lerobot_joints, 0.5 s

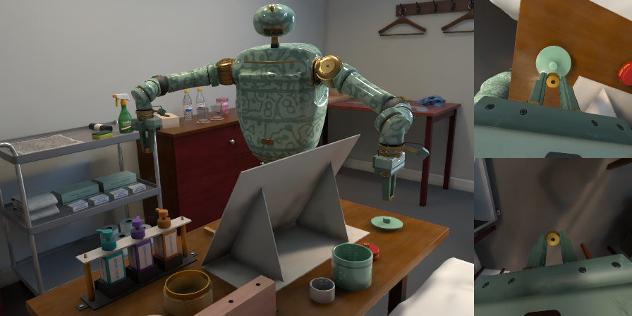R joints 82 56 -78 94 116 -110 65, 511 -336 156, 1 -2 -100, -12 99 -2, 23. L joints 37 62 -20 75 101 -115 -63, 459 561 96, 1 1 -100, 99 -13 1, 23. Torso joints 318. Base. Camera 1637 803 534, -81 -52 -27, -53 85 -4
{"right_j1.pos": 82.1, "right_j2.pos": 56.0, "right_j3.pos": -77.6, "right_j4.pos": 93.8, "right_j5.pos": 115.6, "right_j6.pos": -109.5, "right_j7.pos": 65.2, "right_grip.pos": 21, "left_j1.pos": 37.1, "left_j2.pos": 61.6, "left_j3.pos": -19.9, "left_j4.pos": 75.0, "left_j5.pos": 100.9, "left_j6.pos": -115.4, "left_j7.pos": -63.0, "left_grip.pos": 21, "t1.pos": 318.1, "forward.pos": 0.0, "left.pos": 0.0, "turn_left.pos": 0.0}

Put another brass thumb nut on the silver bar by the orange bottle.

{"right_j1.pos": 82.0, "right_j2.pos": 56.0, "right_j3.pos": -77.6, "right_j4.pos": 93.6, "right_j5.pos": 115.7, "right_j6.pos": -109.5, "right_j7.pos": 65.0, "right_grip.pos": 17, "left_j1.pos": 37.2, "left_j2.pos": 61.5, "left_j3.pos": -20.0, "left_j4.pos": 75.1, "left_j5.pos": 100.9, "left_j6.pos": -115.5, "left_j7.pos": -62.8, "left_grip.pos": 17, "t1.pos": 318.1, "forward.pos": 19.9, "left.pos": -17.9, "turn_left.pos": 2.1}
